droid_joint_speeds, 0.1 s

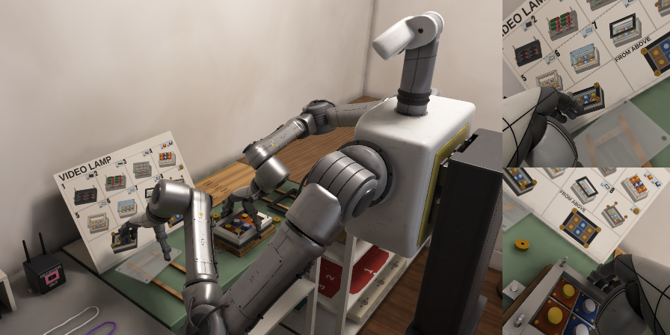R joints 68 28 -78 111 -147 92 -85, 510 24 50, 1 -1 -100, 100 0 1, 104, tips 8 -15 130, 25 118 132, 7 117 133, -11 117 130. L joints 16 37 -20 121 19 -90 43, 591 313 83, 0 0 -100, -99 -11 0, 104, tips 8 21 127, 25 -123 129, 7 -122 130, -12 -124 125. Torso joints 797. Base. Camera -246 914 830, 56 -70 -45, -78 -63 1

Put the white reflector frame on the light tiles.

[0.09, 0.39, 0.10, 0.34, 0.20, 0.01, -0.04, 0.00, -0.004, -0.042, -0.018, 0.000, 0.039, -0.027, 0.000, 0.042, -0.020, 0.000, 0.044, -0.028, 0.08, -0.22, -0.18, -0.38, -0.35, 0.18, 0.18, 0.00, 0.000, 0.000, 0.000, 0.000, 0.000, 0.000, 0.000, 0.000, 0.000, 0.000, 0.000, 0.000, 0.001, 0.000, 0.000, 0.00]
